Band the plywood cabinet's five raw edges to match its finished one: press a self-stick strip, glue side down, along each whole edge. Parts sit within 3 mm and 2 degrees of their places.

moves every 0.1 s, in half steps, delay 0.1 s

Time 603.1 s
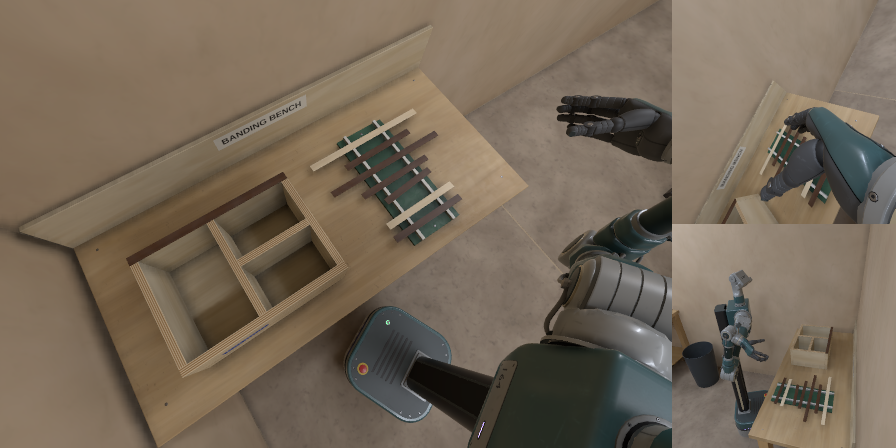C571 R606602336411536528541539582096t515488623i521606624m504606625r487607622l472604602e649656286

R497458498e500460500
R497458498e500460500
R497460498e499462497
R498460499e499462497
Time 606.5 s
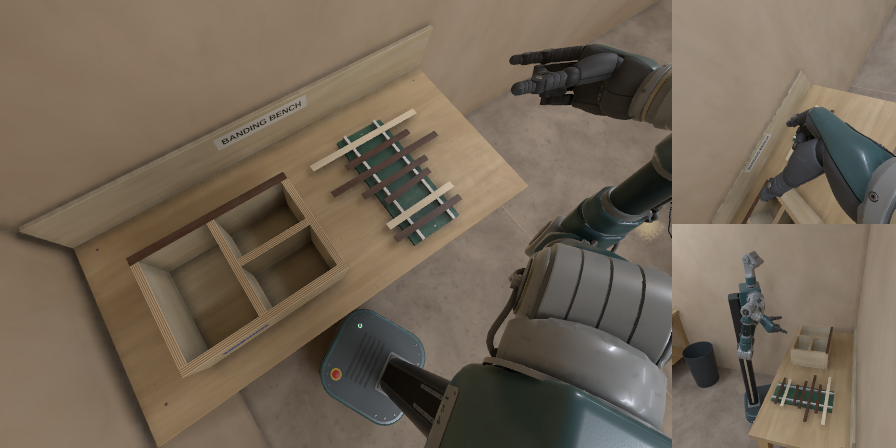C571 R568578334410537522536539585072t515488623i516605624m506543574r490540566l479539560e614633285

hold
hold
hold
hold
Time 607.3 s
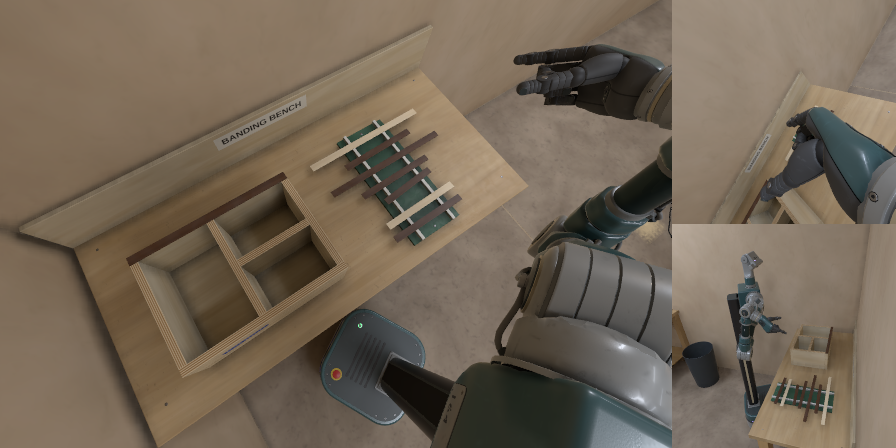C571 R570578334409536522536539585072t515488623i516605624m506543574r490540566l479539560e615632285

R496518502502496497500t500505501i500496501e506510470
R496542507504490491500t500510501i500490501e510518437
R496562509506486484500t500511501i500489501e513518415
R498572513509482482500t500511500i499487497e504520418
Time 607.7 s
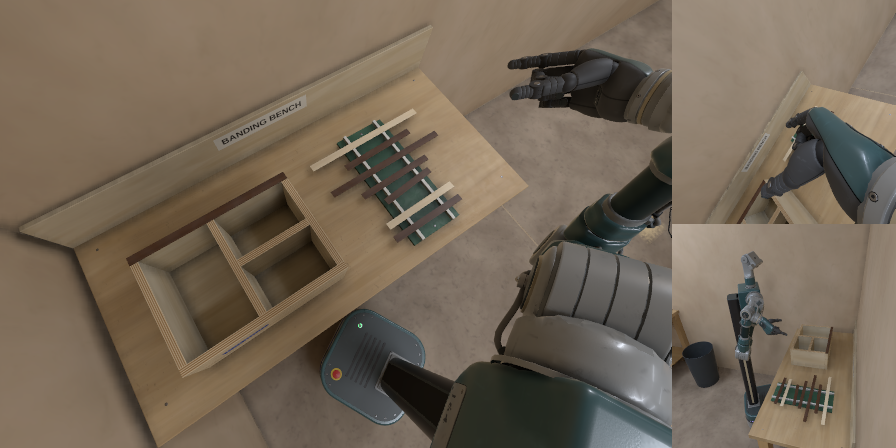C571 R570581335410538520535538586068t515490624i516603625m506543574r490540566l479539560e616634279

R497582515512480479500t500511495i499487489
R495588518511478476500t500512488i501486483
R492586519511476473500t500512483i501489486
R493582517512474474500t501509487i502490493
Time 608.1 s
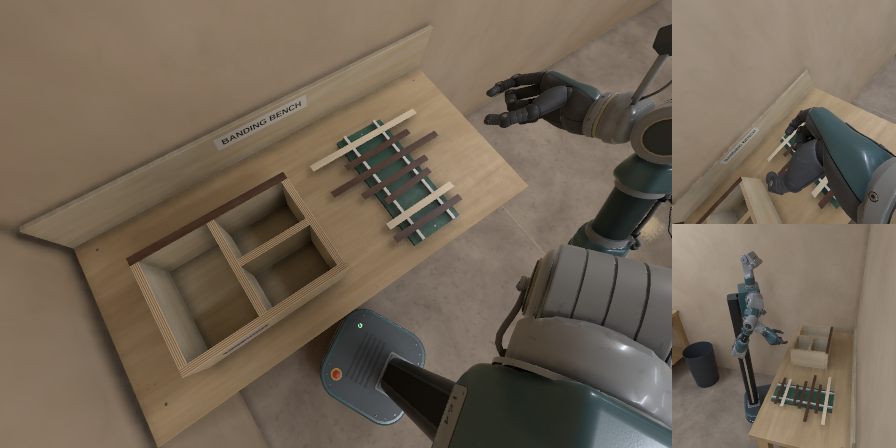C571 R570598338414549511527527592043t515506622i515584618m506543574r490540566l479539560e614639264

R494580516512474474500t501511492i501491498
R496578514512476474500t500505498i500499499
R494574513512476474500t500512497i501491497m500500498r500501498l500500498
R493574514512476474500t500502500i500498500m501500500r500500499l501500500
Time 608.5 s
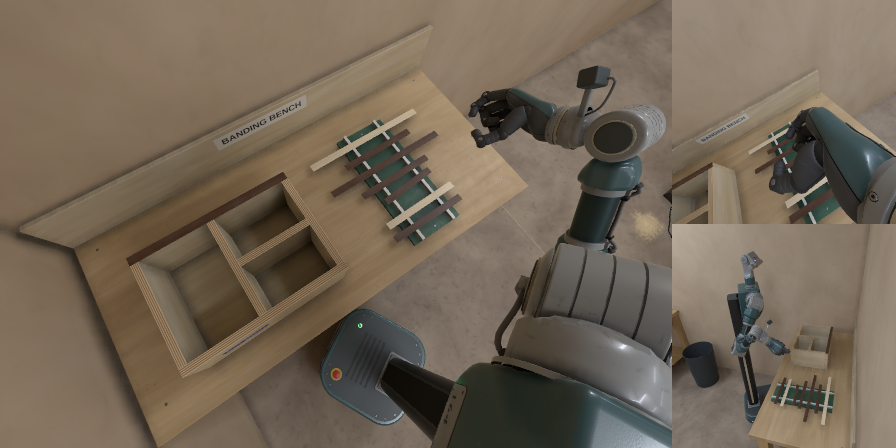C571 R569619342425566499510514598022t517520607i517571608m506543574r490540566l479539560e612641257

R493574514512476472500t501501500m500500501
R494572513511474473500t501499501r500500501l500500501
R494572513512474474500t501504498i501494498m500500499r500500499l500500499
R494572513512476474500t501512496i502487495m500500497r500500497l500500498
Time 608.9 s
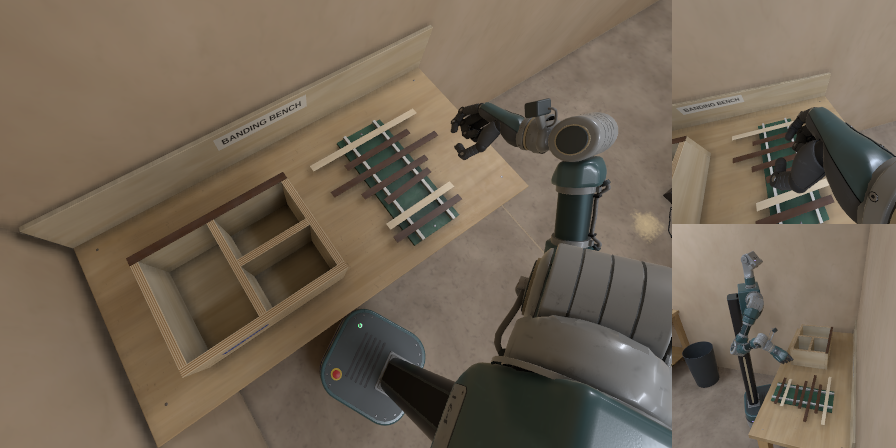C571 R568636346440580492493505600018t517524607i517569607m506543574r490540566l479539559e613641255

R494574513512476474500t499500500i500501500m500501500r500500501l500500501
R494574513512476474500t500497501i499506502m500500501r500500501l500500501e497502505
R492576512512476474500m500500502r500500502
R491578513512474474500t500497501
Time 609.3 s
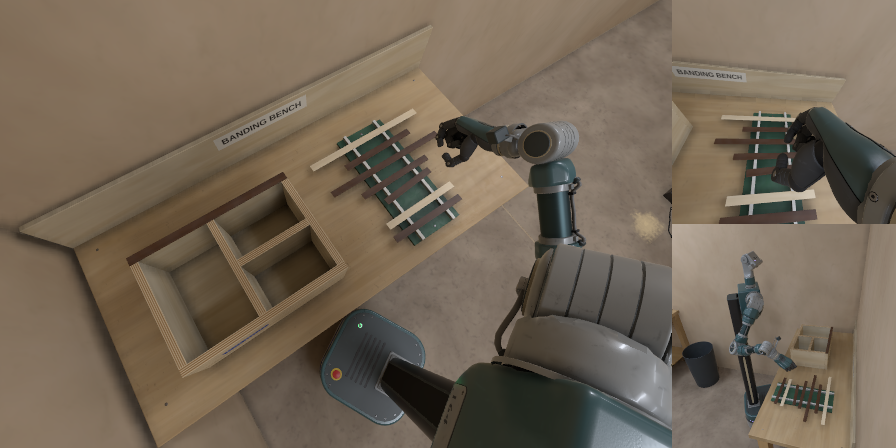C571 R568652349458590490475499597012t517528605i518566607m506544573r490540566l478539559e613641255

R492580512512474474500
R494582513512476474500
R494584513512476474500
R491588513511474476500
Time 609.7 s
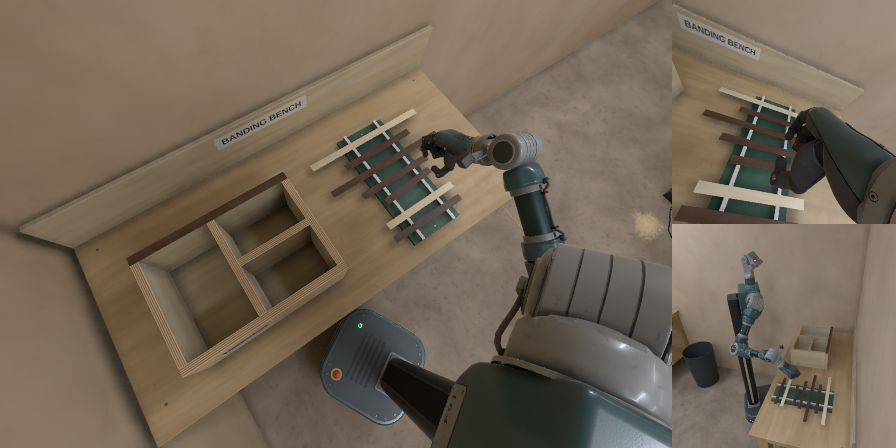C571 R568668352475597492459497591016t517525606i517569607m506543574r490540566l478539559e613641256

R491594513511476476500
R493598514513478477500
R494590513508484484500
R496576509504492493500e476514515
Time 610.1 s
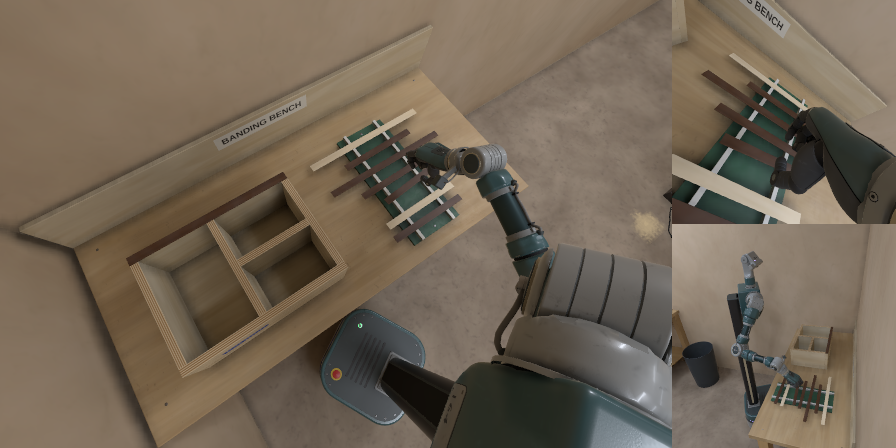C571 R567691357497600498441499581016t517525606i517569607m506543574r490540566l478539559e611642260

R498558506502498497500
R498542503
R497520501
R498506499
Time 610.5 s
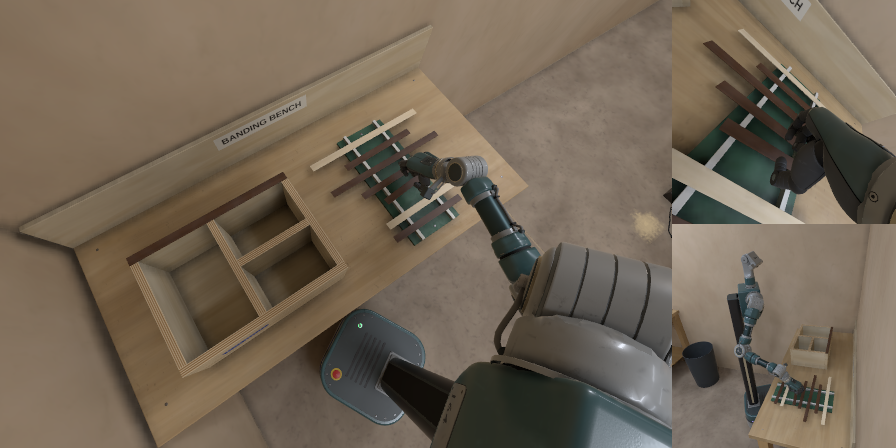C571 R567704359500600500438501578016t517525606i517569607m506543574r490540566l478539559e607644262

hold
hold
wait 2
R497498498
hold
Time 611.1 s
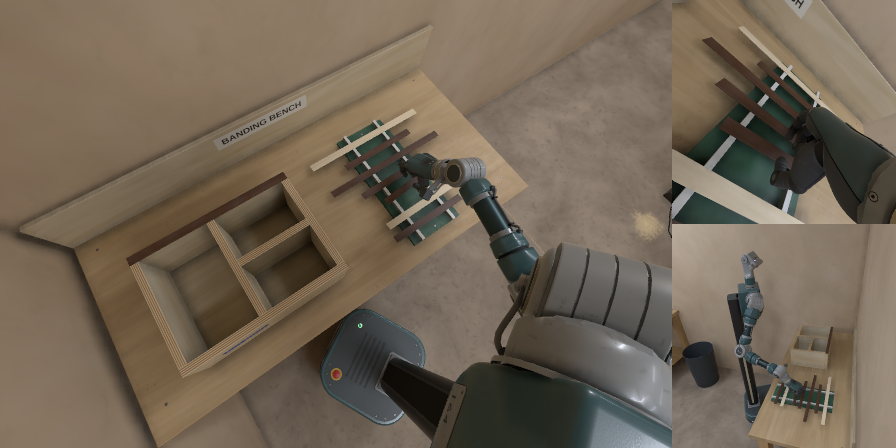C571 R567706359500600500438500579016t517525606i517569607m506543574r490540566l478539559e607644262

R498498496
R499498497
hold
hold
R501512498
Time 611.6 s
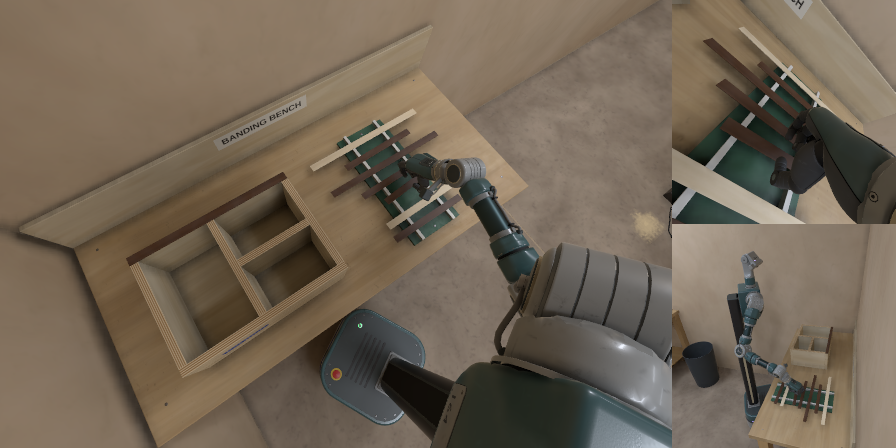C571 R566706359500600500438500579016t517525606i517569607m506543574r490540566l478539559e607644262

R502526497501498503500
R501530496
R501524496500500500500
R499512497
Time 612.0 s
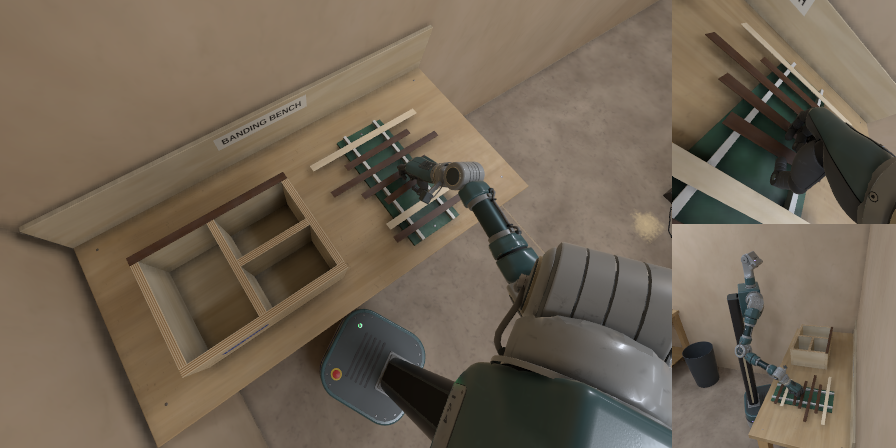C571 R567710359499600500437499578016t517525606i517569607m506543574r490540566l478539559e607645262

hold
hold
Rt500505500i500496501
hold
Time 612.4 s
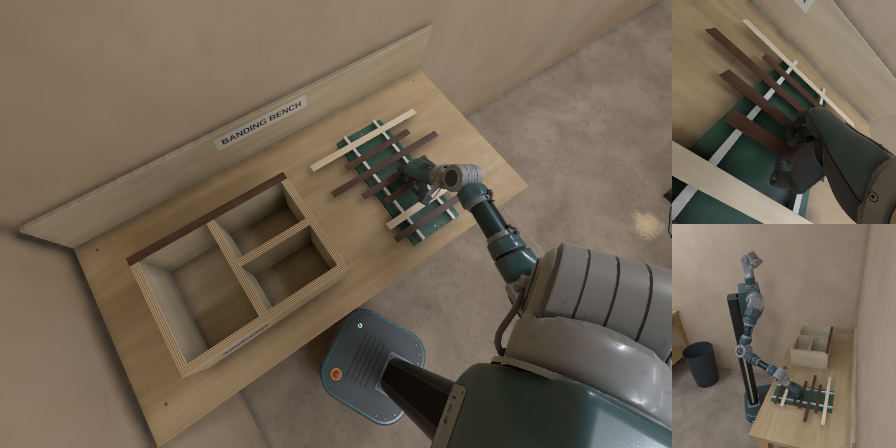C571 R567711358499600500438499578016t517525606i517569607m506543574r490540566l478539559e606645262

Ri500496500
Ri501495500
Ri501495500
Rt501501500i501495500
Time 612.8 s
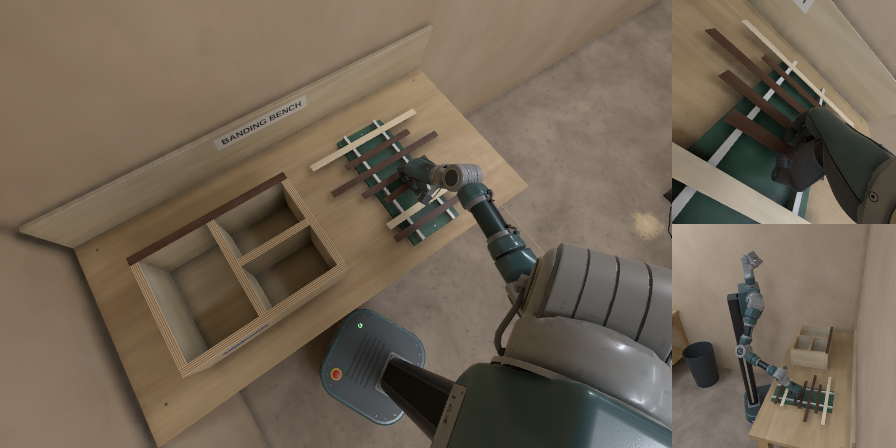C571 R567711359499600501438499578010t517530606i517565608m506543574r490540566l478539559e606645262

Rt500503500i500495500
Rt500500499i500499499
Rt500502498i500497498m500500498r500500498l501500499
Rm500500497r500500497l501500497
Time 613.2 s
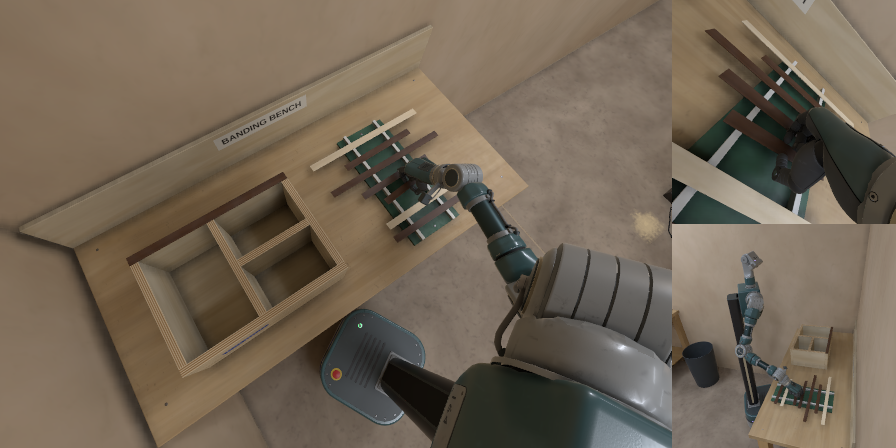C571 R567711359499600501438499578008t517530607i518562608m506543574r490540566l478539559e606645262

Rt501504499i501496499m500500497
Rm500500497r500500497
Rm500500497r500500497l500501498
hold
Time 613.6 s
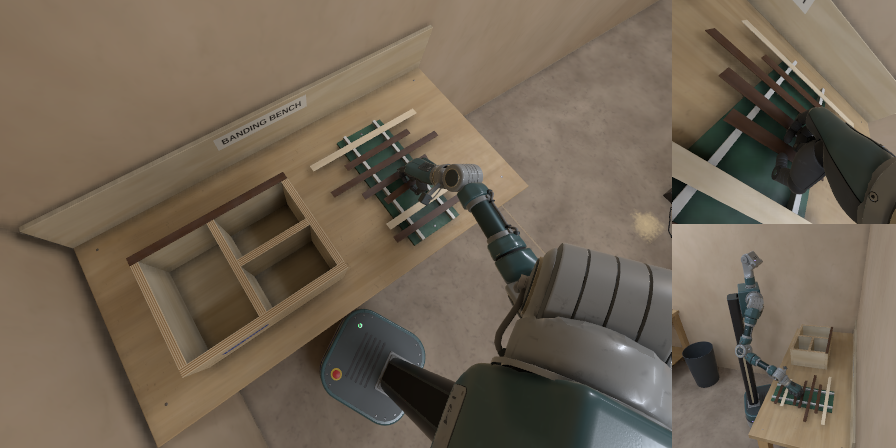C571 R567711359499600501438499578008t518530606i518563608m506544570r490540563l479539556e606645262

Rm500500497r500501498l500501498
hold
hold
Rr500501499
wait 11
R499500497
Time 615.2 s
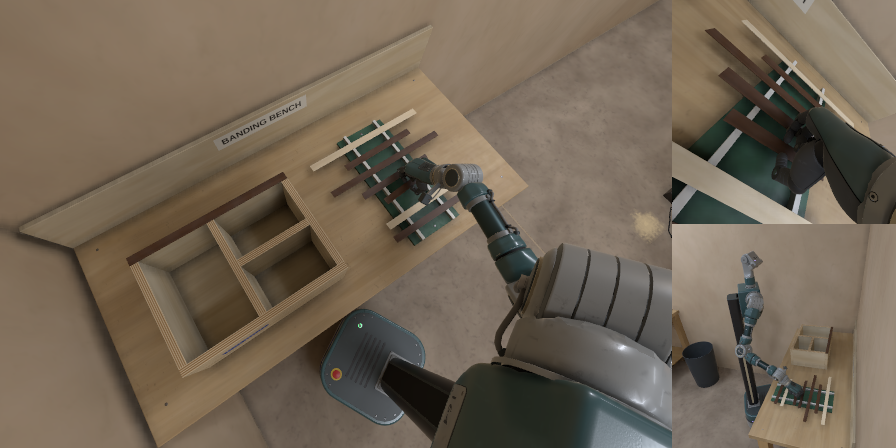C571 R567711359499600500438499578008t518531606i518563608m506544567r490541560l479540554e606645263

R499494497
R497476498
R496454499
R491432503
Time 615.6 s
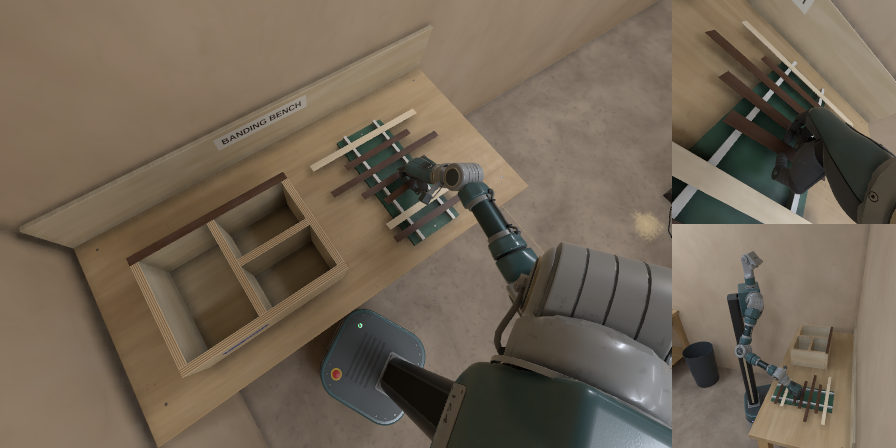C571 R567709358499600500438500578008t518530607i518563608m506544567r490541560l479540554e607644262

R482418505t499504498i500495498m500501498r500501498l500501499
R469408506
R458404506500502500500i501494497m500501497r500501498l500501498e497500522
R445406507e486504532
